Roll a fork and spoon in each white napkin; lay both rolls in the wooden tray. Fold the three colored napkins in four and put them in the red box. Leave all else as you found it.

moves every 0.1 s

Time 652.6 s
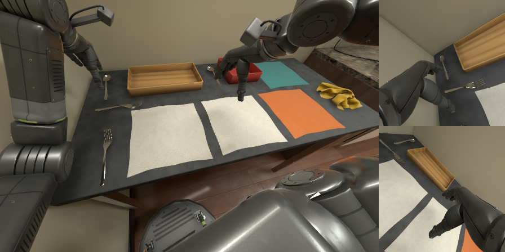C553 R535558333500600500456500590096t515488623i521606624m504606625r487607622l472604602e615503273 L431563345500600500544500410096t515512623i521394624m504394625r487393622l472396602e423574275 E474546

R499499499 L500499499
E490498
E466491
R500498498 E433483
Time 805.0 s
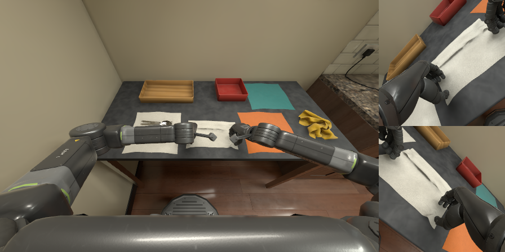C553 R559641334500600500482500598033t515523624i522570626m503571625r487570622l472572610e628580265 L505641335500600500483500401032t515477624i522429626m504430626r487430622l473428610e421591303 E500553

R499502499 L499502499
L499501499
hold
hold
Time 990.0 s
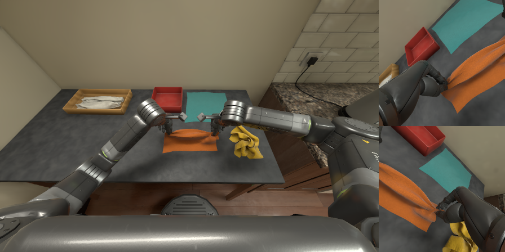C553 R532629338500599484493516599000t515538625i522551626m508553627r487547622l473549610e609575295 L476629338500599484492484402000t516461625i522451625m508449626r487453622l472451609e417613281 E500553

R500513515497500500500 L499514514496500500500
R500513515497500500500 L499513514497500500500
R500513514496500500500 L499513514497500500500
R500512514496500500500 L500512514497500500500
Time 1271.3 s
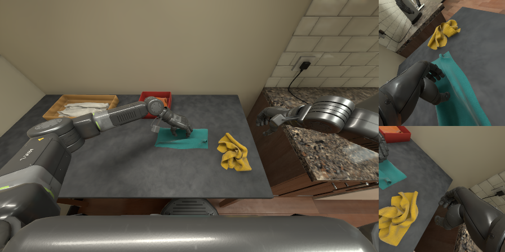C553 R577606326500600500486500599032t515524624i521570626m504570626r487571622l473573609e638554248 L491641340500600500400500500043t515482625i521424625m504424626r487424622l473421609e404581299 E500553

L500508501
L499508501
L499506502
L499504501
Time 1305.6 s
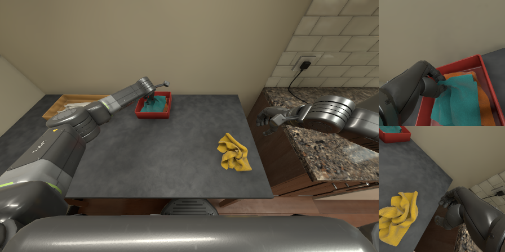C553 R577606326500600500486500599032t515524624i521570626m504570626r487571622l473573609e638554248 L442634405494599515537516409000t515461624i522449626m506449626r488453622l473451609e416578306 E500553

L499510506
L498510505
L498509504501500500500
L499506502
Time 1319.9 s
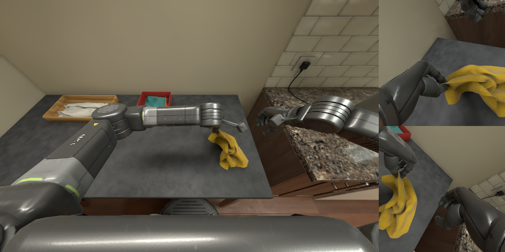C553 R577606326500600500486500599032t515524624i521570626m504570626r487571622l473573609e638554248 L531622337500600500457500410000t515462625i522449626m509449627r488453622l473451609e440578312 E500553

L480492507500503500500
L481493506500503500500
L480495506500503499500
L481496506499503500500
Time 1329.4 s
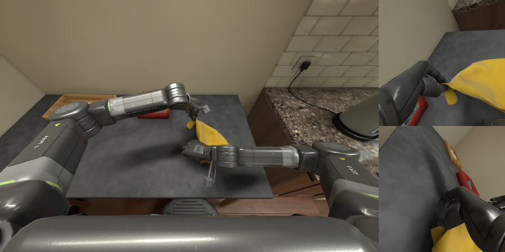C553 R504644311491598520412483544038t515520625i521573626m504573626r487574622l473575609e607592287 L507618352500600499450499413000t515462625i522449626m509449627r488453622l473451609e418574309 E500553

R484499508 L489499510
R485498508 L490499510
R487498507 L490499509
R488499506 L491499507
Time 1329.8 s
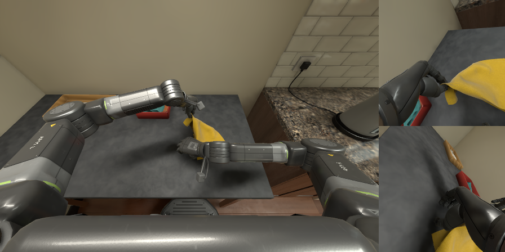C553 R498644315491598520412483544038t515521624i521573626m504573626r487574622l473575609e602593290 L503618356500600499450499413000t515462625i522449626m509449627r488453622l473451609e416573308 E500553

R489500505 L492499506
R490500505 L493499506
R491500505 L494499505
R494500503 L496499503
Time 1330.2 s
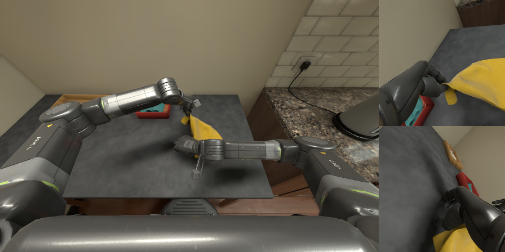C553 R494644317491598520412483544038t515520624i521573626m504573626r487574622l473575609e598594292 L500618359500600500450500413000t515462625i522449626m509449627r488453622l473451609e414573307 E500553

hold
Rt500500501
R500500499
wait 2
R502495499499502500500
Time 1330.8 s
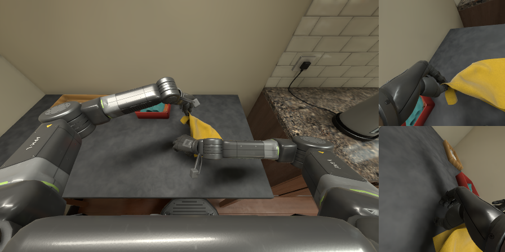C553 R493644318492598520412483544038t515521625i521573626m504573626r487574622l473575609e597594293 L499618360500600500450500413000t515462625i522449626m509449627r488453622l473451609e414573307 E500553

R503489498498504501500 L499499500
R505484498497505501500
R506483498497505501500 L498498499
R507483498497505500500 L498498499
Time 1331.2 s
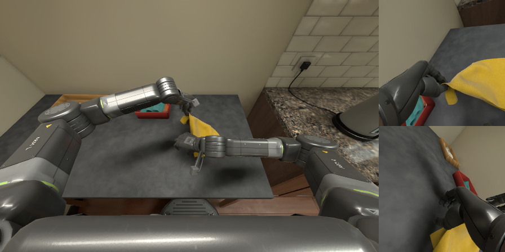C553 R495639317492598517415484550038t515520625i521573626m504573626r487574622l473575609e599593293 L499618360500600499450500413000t515462625i522449626m509449627r488453622l473451609e414573307 E500553

R507484498497506500500 L497499499
R508485499497507500500 L497499499500499500500
R510485498497507500500 L496499499
R513484498497508500500 L494500499500498500500
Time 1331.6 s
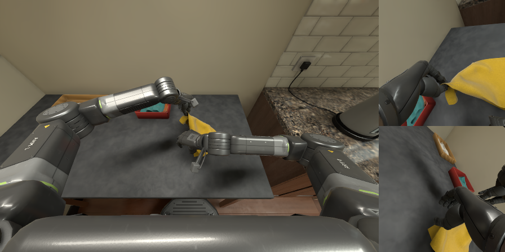C553 R499633317493599513420487559038t515520625i521573626m504573626r487574622l473575609e600591293 L498618360500600499451499413000t515462625i522449626m509449627r488453622l473451609e413573307 E500553

R516483498497508500500 L493501498500498500500
R518483498497509499500e511488499 L491501498500497500500
R520482498497509499500 L489502498500497500500
R522483498497510499500 L487503498500497500500
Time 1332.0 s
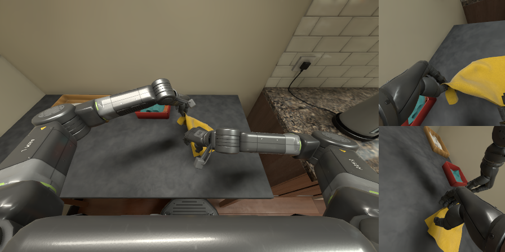C553 R506626316495599510428490568038t515520625i521573626m504573626r487574622l473575609e605587292 L494619360500600499454499411000t515462625i522449626m509449627r488453622l473451609e411573305 E500553

R523484498497510500500 L486504497500497500500
R523486498496511500500 L484504496500497500500
R522488499496511499500 L483504496500497500500
R519492499497511499500 L482505496500496500500
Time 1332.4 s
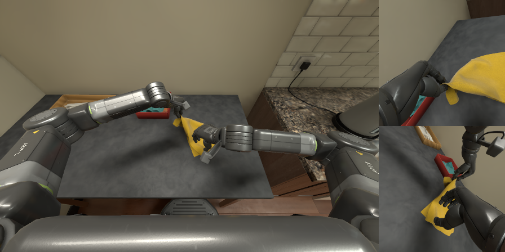C553 R515621316496600505439494579038t515520625i521573626m504573626r487574622l473575609e610584289 L488621359500600499458499409000t515462625i522449626m509449627r488453622l473451609e406574303 E500553

R517496500498510499500 L481505495500496500500
R516499499498509499500 L478506493500495500500
R515501499498508499500 L477506491500495500500
R515502499498507499500 L475507489500495500500
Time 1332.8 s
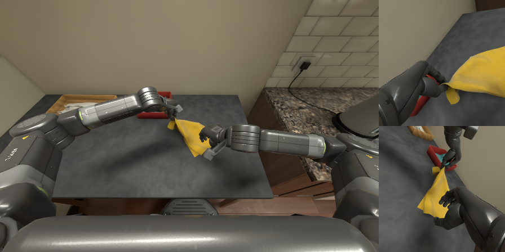C553 R521621316498600503448496585038t515520625i521573626m504573626r487574622l473575609e614583286 L480624356500600499464499407000t516462625i522449626m509449627r488453622l473451609e400576298 E500553

R514502499498507499500 L474508488500495500500e480499485
R512502499499507499500 L474508487500495500500
R509503499499507499500 L475508486500495500500
R506503500499507499500 L477508486500495500500
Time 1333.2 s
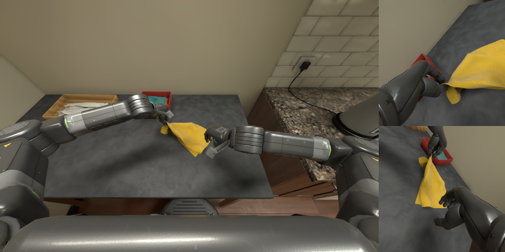C553 R526622316499600501456498590038t515520625i521573626m504573626r487574622l473575609e616583284 L470627352500600500470500405000t516462625i522449626m509449627r488453622l473451609e392576292 E500553

R505502500499507499500 L478508486500495500500
R502502499499505499500 L481507486500496500500
R501502499 L483507486500497500500
R500502499500501500500 L484506486500497500500
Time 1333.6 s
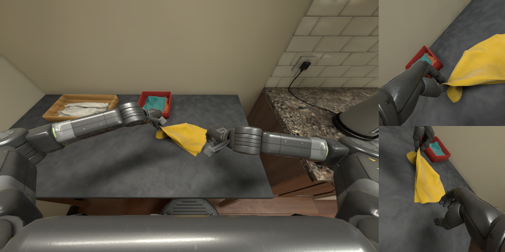C553 R527624316500600500462500593038t515520625i521573626m504573626r487574622l473575609e615584284 L462631346501600500476500403000t516462625i522449626m509449627r488453622l473451609e386576285 E500553

R501502499500501500500 L485506486
R500501499500501500500 L487506486500498501500
R500501499500501500500 L488506486500498500500
R500501500 L488506487500498500500
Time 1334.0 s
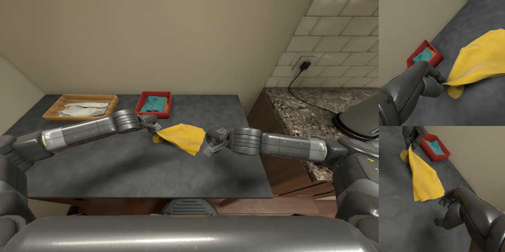C553 R527624316500600500464500593038t515520625i521573626m504573626r487574622l473575609e615584284 L456633341500600500479500402000t516462625i522449626m509449627r488453622l473451609e382576280 E500553

R500501500500501500500 L489505487500498500500
R500501499 L490505487500498500500
R501502499 L491505486500498500500
R501502499500501500500e500498501 L492505486500498500500
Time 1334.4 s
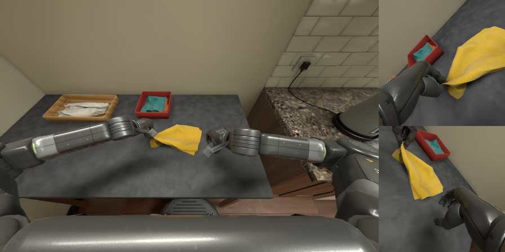C553 R527625316500600500465500593038t515520625i521573626m504573626r487574622l473575609e615585284 L453636336500600500481500402000t516462625i522449626m509449627r488453622l473451609e379576275 E500553

L493504488500498500500
L495502492
hold
hold
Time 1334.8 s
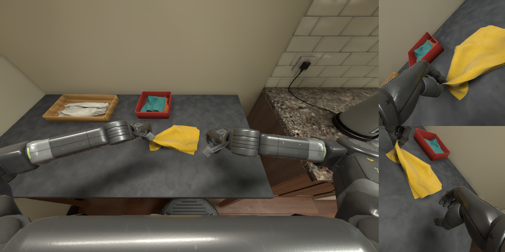C553 R527626316500600500465500594038t515520625i521573626m504573626r487574622l473575609e615584284 L451637333501600500483500401000t516462625i522449626m509449627r488453622l473451609e377576272 E500553

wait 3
R501500500 L501500500
L502500500
hold
hold
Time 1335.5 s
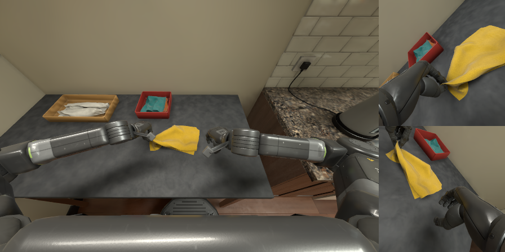C553 R527626316500600500465500594038t515520625i521573626m504573626r487574622l473575609e615584284 L451637333501600500483500402000t516462625i522449626m509449627r488453622l473451609e377576272 E500553

hold
R492499502501502500500
R484500506501504500500
R476502508501505500500
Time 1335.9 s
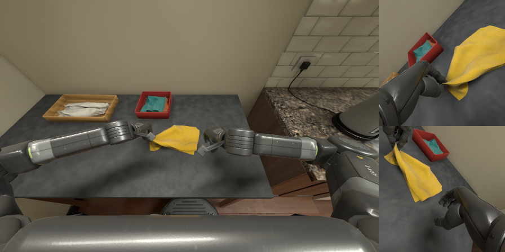C553 R524626317500600501468499595038t515520625i521573626m504573626r487574622l473575609e611586287 L451637333500600500483500402000t516462625i522449626m509449627r488453622l473451609e377576272 E500553

R475504510501505500500
R474507510501506501500
R475509509502507501500
R476511508502508501500
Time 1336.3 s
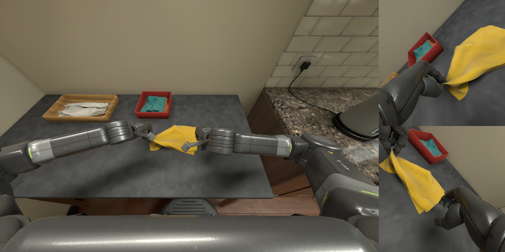C553 R513629322499600502477498597038t515520625i521573626m504573626r487574622l473575609e600592293 L451637333500600500483500402000t516462625i522449626m509449627r488453622l473451609e378576272 E500553

R479512507502507500500
R483515505501506500500e478510506
R486517504501504500500
R490518503500503500500
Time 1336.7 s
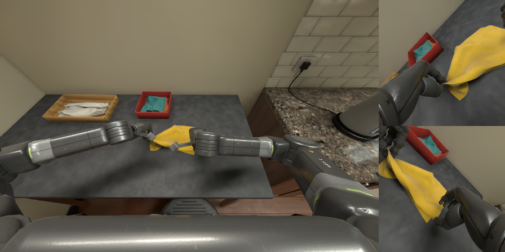C553 R507636324500600503484497599038t515520625i521573626m504573626r487574622l473575609e591597295 L451637333501600500483500402000t516462625i522449626m509449627r488453622l473451609e378576272 E500553

R493517502500502500500
R497511501
hold
hold
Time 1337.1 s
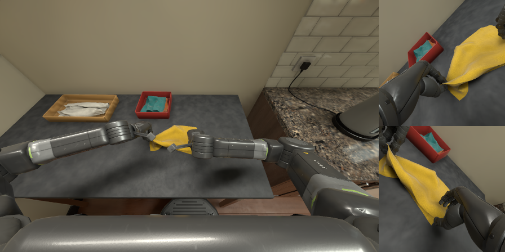C553 R505640325500600503485497599038t515520625i521573626m504573626r487574622l473575609e588599295 L451637333501600500483500402000t516462625i522449626m509449627r488453622l473451609e378576272 E500553

hold
R501503499
R500508499
R500511499
R500510500
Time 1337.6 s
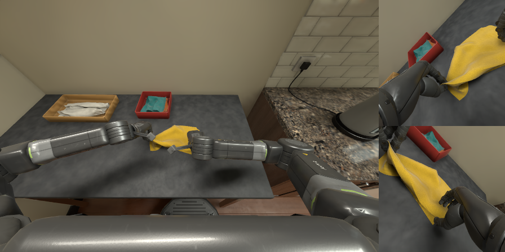C553 R505642325500600503485497599038t515520625i521573626m504573626r487574622l473575609e588600294 L451637333501600500483500402000t516462625i522449626m509449627r488453622l473451609e378576272 E500553

R501506500
hold
hold
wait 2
R501500499
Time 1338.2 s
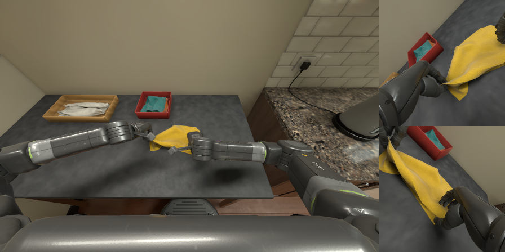C553 R505644325500600503485497599038t515520625i521573626m504573626r487574622l473575609e588601293 L451637333501600500483500402000t516462625i522449626m509449627r488453622l473451609e378576272 E500553

R501502499
R501503500
R501503500
R501503499
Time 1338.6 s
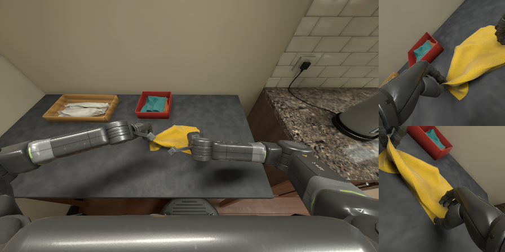C553 R505645325500600503485497599038t515520625i521573626m504573626r487574622l473575609e588601293 L451637333501600500483500402000t516462625i522449626m509449627r488453622l473451609e378576272 E500553

R501503499
Rt500500499
Rt500500499
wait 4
R501502500499500500500t500501501
